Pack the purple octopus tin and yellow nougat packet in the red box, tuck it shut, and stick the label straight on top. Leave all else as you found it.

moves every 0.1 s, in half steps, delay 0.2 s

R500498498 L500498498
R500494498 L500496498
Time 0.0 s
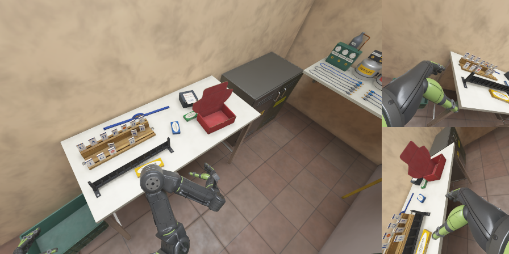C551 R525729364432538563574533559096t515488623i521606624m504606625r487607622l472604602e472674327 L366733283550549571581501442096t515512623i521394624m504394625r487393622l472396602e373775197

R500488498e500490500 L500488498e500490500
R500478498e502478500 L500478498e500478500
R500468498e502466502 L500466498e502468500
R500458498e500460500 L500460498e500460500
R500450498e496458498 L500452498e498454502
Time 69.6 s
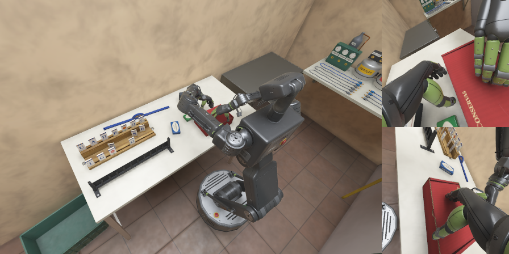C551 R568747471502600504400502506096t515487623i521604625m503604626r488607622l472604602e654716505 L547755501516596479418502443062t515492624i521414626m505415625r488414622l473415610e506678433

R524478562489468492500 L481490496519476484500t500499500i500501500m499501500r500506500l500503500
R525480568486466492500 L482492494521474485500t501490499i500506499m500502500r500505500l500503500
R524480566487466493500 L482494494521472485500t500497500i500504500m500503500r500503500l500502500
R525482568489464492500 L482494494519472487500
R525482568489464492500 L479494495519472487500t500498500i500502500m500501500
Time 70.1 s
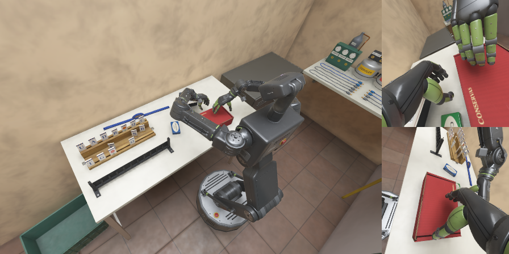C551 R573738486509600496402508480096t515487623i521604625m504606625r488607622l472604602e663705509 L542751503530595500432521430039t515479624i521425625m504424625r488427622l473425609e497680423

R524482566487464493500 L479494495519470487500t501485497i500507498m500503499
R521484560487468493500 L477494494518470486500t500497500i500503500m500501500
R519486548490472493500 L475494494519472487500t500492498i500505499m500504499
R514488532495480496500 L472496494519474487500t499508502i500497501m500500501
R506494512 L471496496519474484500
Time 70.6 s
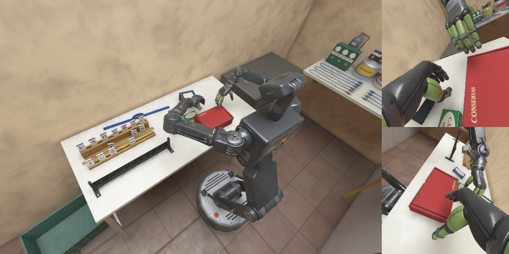C551 R580734504518598488414510449096t515487623i521604625m504606625r488607622l472604602e663701510 L536750503539589526458542420024t516470623i521433625m504430625r488429622l472427609e488688407

R503498500 L471496496520474482500
R502500497501500498500 L474498496520474482500i500498500
R501498498 L476500495517472483500
L481500496516470485500
L485500497517470487500
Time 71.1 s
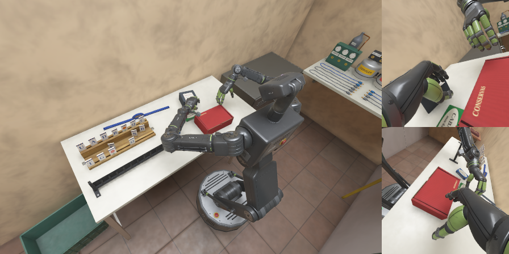C551 R582733507520597488418510444096t515487623i521604625m504606625r488607622l472604602e660700511 L528749503541575551486561422032t515477625i521430625m504430626r488429622l472427609e487706392

L490500497517468487500
L490500497514468488500
L490502500514466491500
L488504513512472494500
L483508534505484496500
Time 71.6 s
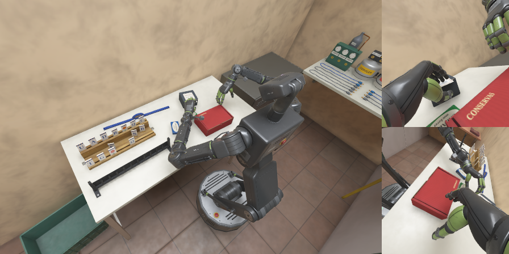C551 R582733507520597488418510444096t515487623i521604625m504606625r488607622l472604602e660700511 L524749504529561574518572433032t515477625i521430625m504430626r488429622l472427609e501734378

L483508544
L487504535
L494500518
L499496504
hold
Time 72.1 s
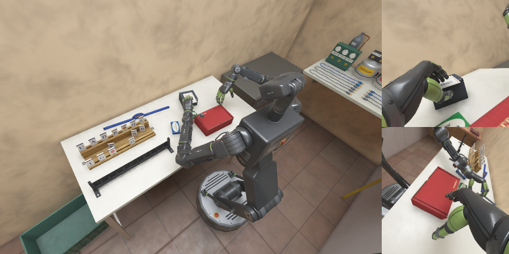C551 R581733507520597488418510444096t515487623i521604625m504606625r488607622l472604602e660700511 L520751513524559577524573436033t515477625i521430625m504430626r488429622l472427609e507739385

hold
hold
hold
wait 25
L501500498500498500500t500495499i500503500m500505499r500504500l500504500
L501502498t500493499i500505500m500506499r500506500l500505500
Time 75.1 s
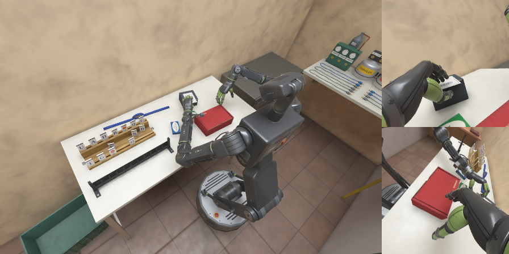C551 R582733507520597488418510444096t515487623i521604625m504606625r488607622l472604602e660700511 L520751513524559577524573436033t515477625i521430625m504430626r488429622l472427609e507739386

L501502498500498500500t500494500m500506500l500505500
Lt500496500i500505500m500505500r500506500l500505500
Lt500497500i500505500m500505500r500501500l500505500
Lt500496500i500505500m500505500l500505500
Lt500496500i500505500m500505500l501505500
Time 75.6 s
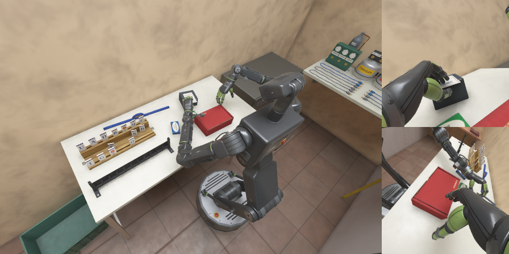C551 R582733507520597488418510444096t515487623i521604625m504606625r488607622l472604602e660700511 L520752513523559577525573437019t515470624i521435625m504437625r488434622l472433609e508740386

Lt500496500i500505500m500500499l501505500
Lt500496500i500505500m500500499l500505500
Lt500495500i500505500l500505500
Lt500495500i500505500l500501500
Li500505500
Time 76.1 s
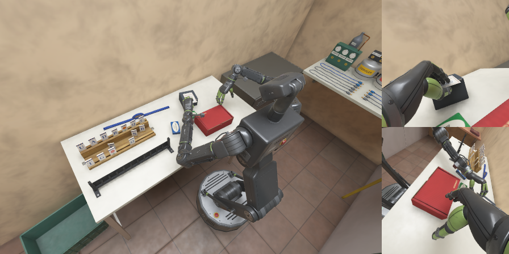C551 R582733507520597488418510444096t515487623i521604625m504606625r488607622l472604602e660700511 L520752513523559577525573437010t515466625i521444626m504438625r488435622l473440610e508740385

Lt500496498i500501499r500501499l500502499
L500498500t500492497i499502498m500502499r500502499
L501492498
L503480492
L506458485t500495499i500504499
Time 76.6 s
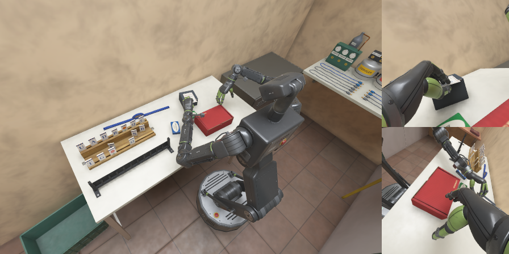C551 R582733507520597488418510444096t515487623i521604625m504606625r488607622l472604602e660700511 L520751513523559577525573437005t516462624i521446625m504438625r488436621l473441609e508739385

L510438475t501495498i500506498m500501500
L516426467502496501500e461462482
L529426464503492502500t501499499i500503499
L554448453508488503500t500500501i500502499
L578472440511484505500
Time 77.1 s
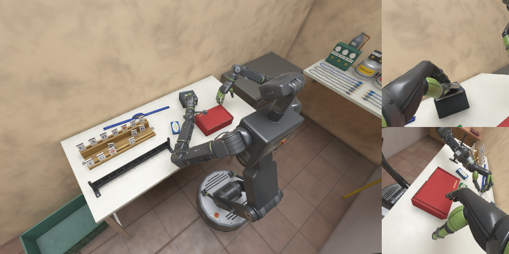C551 R581733507520597488418510444096t515487623i521604625m504606625r488607622l472604602e660700511 L522738507521559578526574438000t515458623i521448624m504440624r488436621l473442609e501733382

L588482433516486509500t500498499i500502499e568564458
L589482431516492512500t501496498i500503499
L588482430515494511500t501494498i500504499m500501500
L584482432513492509500t501493498
L586484432517492507500t501492497i499505498e590544451
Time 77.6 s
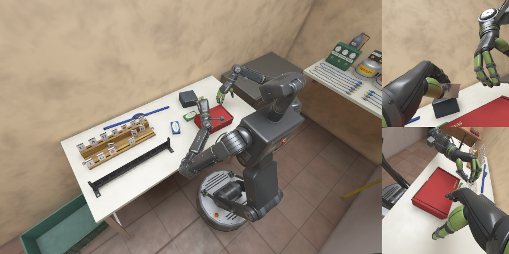C551 R582733507520597488418510444096t515487623i521604625m504606625r488607622l472604602e660700511 L543730491508550586526582450000t515459623i521448624m504440624r488436621l473442609e512744372

L581486435518492506500t501492497i499506498m500502500r500501500e594536445
L558502451514494505500t501491497i499507497m500503499e576520449
L531518471508498503500e543506462
L512516487t502493498i500506498m500501499e517502480
Lt502496499i500505499e504500495
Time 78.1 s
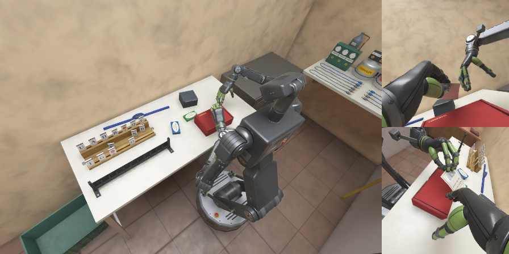C551 R582733507520597488418510444096t515487623i521604625m504606625r488607622l472604602e660700511 L563728475499538593524590463000t515458623i521448624m504442624r488437621l473442609e537754356

hold
Lt501495498i499505498m500501500
Lt501498500i500503499m500500501
hold
hold
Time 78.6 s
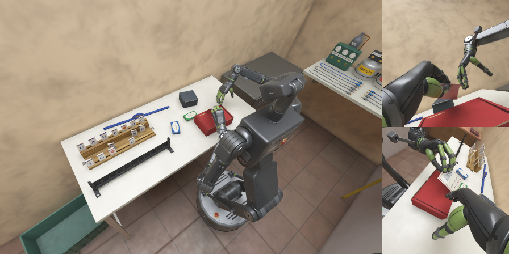C551 R582733507520597488418510444096t515487623i521604625m504606625r488607622l472604602e660700511 L563729475500538593524590463000t515459623i521449625m504442624r488437621l473442609e537754355

hold
Lt501496499i499504499m500501500
hold
Lm500502500
Li500505498
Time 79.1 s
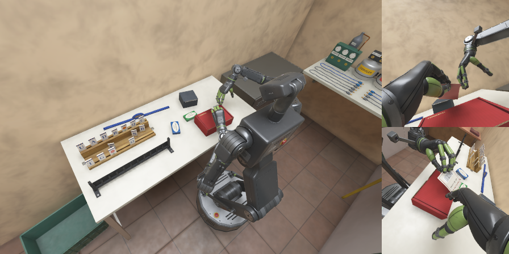C551 R582733507520597488418510444096t515487623i521604625m504606625r488607622l472604602e660700511 L563729475500538593524590463000t515459624i521448625m504442625r488437621l473442609e537754355

Lt501495498
hold
hold
hold
hold
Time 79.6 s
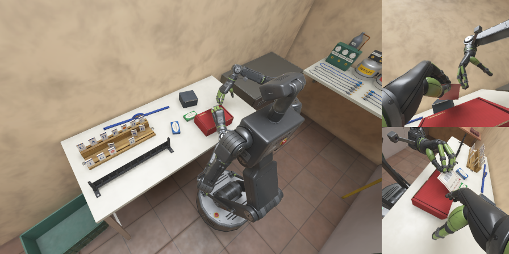C551 R582733507520597488418510444096t515487623i521604625m504606625r488607622l472604602e660700511 L563729475500538593524590463000t515460624i521449625m504442625r488437621l473442609e537754355

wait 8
Lt502494498
hold
hold
hold
R498500496
R492504487 L502504494506496492500t502493498i499506498m500502499
R485510477 L503508490510492483500t502492498i499507498
R479512468498500499500 L504512488513490475500t502491498
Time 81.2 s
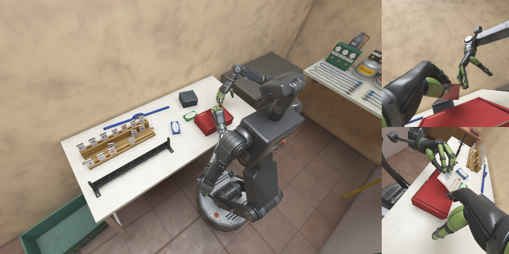C551 R581733507520597488418510444096t515487623i521604625m504606625r488607622l472604602e660700511 L563729475500538593524590463000t516459624i522449625m504442625r488437621l473442609e537754355

R475514462 L504514488516490472500t502491497i499507497
R473516463 L505520486514490473500
R473516463 L505528486512490477500
R474514464498502499500 L508540486505494484500
R477512466 L509546487499498492500t503491497i499508497
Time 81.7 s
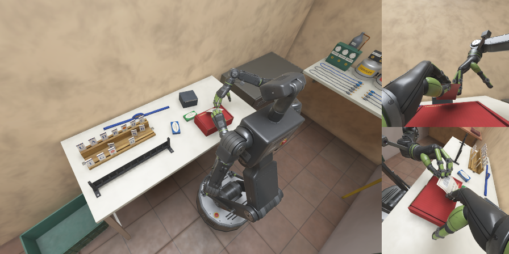C551 R576737499520597488418510444096t515487623i521604625m504606625r488607622l472604602e655703510 L564732472498527596546586477000t515459624i521449626m504443625r488437621l473442609e547755352

R486508478 L509542487495500496500
R497504490 L507532487
R501512498e503500500 L503516492498500499500
R500526500e504506498 L502504497
R500532500e502512497
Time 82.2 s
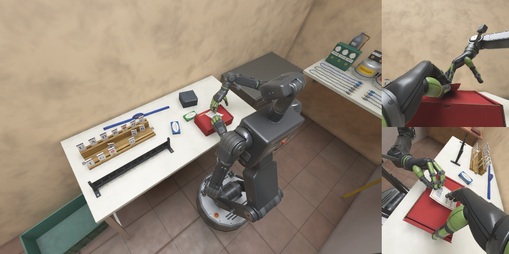C551 R571741492521597487418510444096t515487623i521604625m504606625r488607622l472604602e651706510 L566743469498527596554582479000t516459624i521449625m504443625r488437621l473442609e547755350

R501530498 Li499508497
R502518497
hold
R504504495m498501500r498501500 L498500499495500496500t503490497i499509497
R506494492504498495500 L497504500492500494500t503491498i500508497
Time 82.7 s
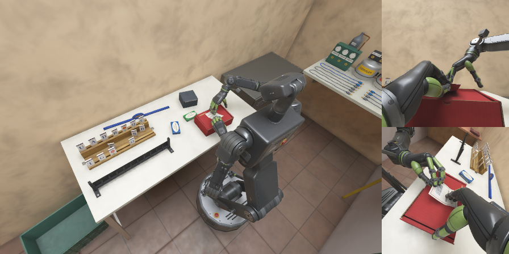C551 R571746493518597486417508445096t515487623i521604625m505606625r489606622l472604602e653708509 L567744469498527596554581479000t515459624i521449625m504443625r488437621l473442609e547755349

R515484476510500500500 L495506504492500494500
R522480466514500505500 L495504504491500496500t502494498i500507497
R517496473509500504500
R509516484504500501500r501500500 L501500498498500499500t502493497
R502522494m501500500 Lt502491497i499508497m501502499
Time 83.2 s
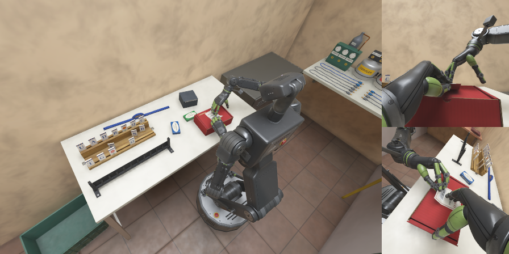C551 R573744489517598492417510445096t515487623i521604625m503607625r487607622l472604602e656707509 L566746470499533594557577473000t516459625i522449626m504443625r488437621l473442609e550755348

R500518497
R501516498m500501501 Lt502494498i499506498m501500500
R504514498
Lt503493498
Rm499502502 Lt503491497i499507497m499501500
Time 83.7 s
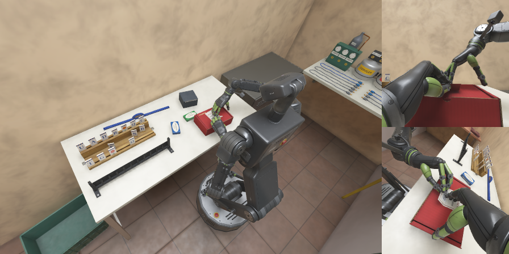C551 R574746487514599493417508445096t515487623i521604625m505605624r488607622l472604602e658708508 L566746470499534594558577472000t515460624i522449626m505444625r488437621l473442609e550755348

Lt503489496i499508496
Rm498503502 Lt504488496i499509496m500502499
Lt504487495
Lt504487495i499510496r500501500
hold
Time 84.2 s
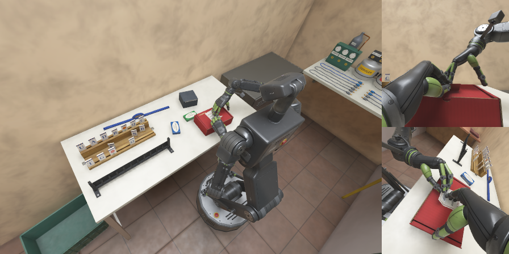C551 R574746487513599493417508445096t515487623i521604625m505605625r488607622l472604602e659708508 L566746470499534594558577472000t515459624i521449625m504444625r488437621l473442609e550755349

Rm498504500
Lt504488496
Lt502494498i499505498m500501500
R501516498m497504500 L501494496t500501500i500499500m500499500
L500492497t500502500i500497500m500497500r500497500l500497500
Rm497504500 L500492497t501504500i500495500m500495500r500495500l500495500
L500492497t502506500i500490500m500494500r500494500l500494500
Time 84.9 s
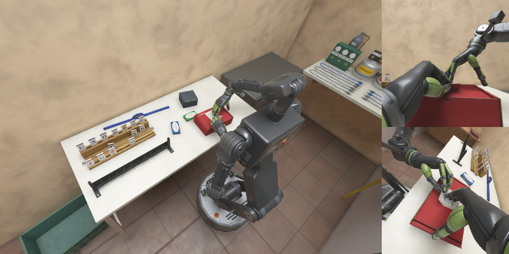C551 R574746487513599493417507445096t515487623i521604625m505606625r488607622l472604602e659708508 L566746470499534594558577472000t515460624i521448626m505444625r488438621l473442609e550755349

Rm497505500 L498494499t503506500i500492500m500497501r500499500l500497500
L501494496t503505500r500503500
Rm497505501 L504492491t504504500r500505500
L509492487
Rm497505501 L512492484t506499499
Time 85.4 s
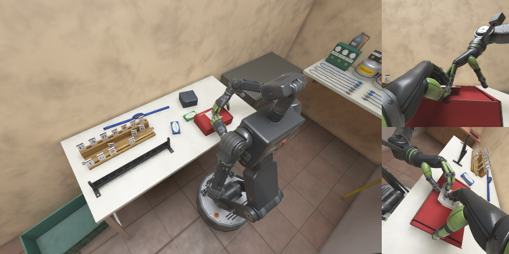C551 R574747487513599493417507445096t515487623i521604625m504605625r488607622l472604602e659708508 L566745469499534594558577473015t512469625i521439625m504439625r488434621l473436609e550755348

Rm495503501 L512492484t507498499
L511492481t508496499
Rm494499501 L511492481t509495499
Rm493496501 L511492485t509494499
Rm493493501r499499500 L508494489t509493499
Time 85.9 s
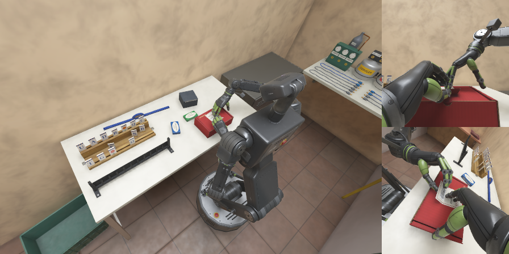C551 R574747487513599493417507444096t515487623i521604625m507613625r488607622l472604602e659709508 L568744466499534594557577473019t512472624i521438625m504439625r488438621l473436609e551754346

Rm493492502 Lt508494499
Rm494490502 Lt498499501
Rm495489503 Lt495501501
Rm496488503
Rm497487503 Lt497501500
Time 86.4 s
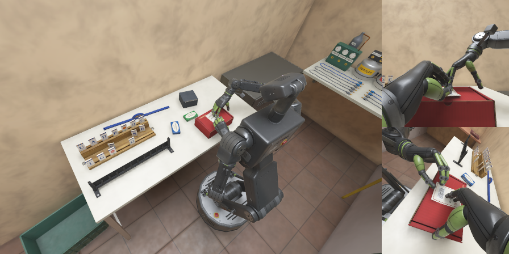C551 R574747486513599493417507444096t515487623i521604625m503613624r487607621l472604602e659709508 L569743464499534594558577473013t520466624i521438625m504439625r488438621l473436609e551754344

Rm497486503
Rm498485503 L496500505
Rm499485503
Rm500486503
hold
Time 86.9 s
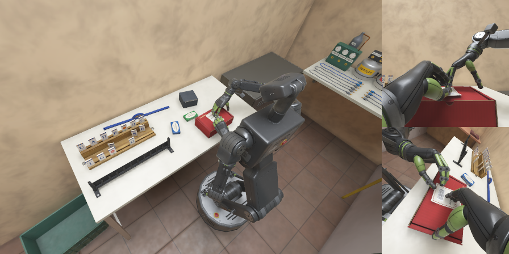C551 R573747486513599493417507444096t515488623i521604625m501608624r487607622l472604602e659709508 L569743464499534594558577473014t515468624i521438625m504439625r488438621l473436609e551754345

hold
Rm500487503
Rm501487503
hold
Rm501486503
hold
Rm501489503
Rm501490503
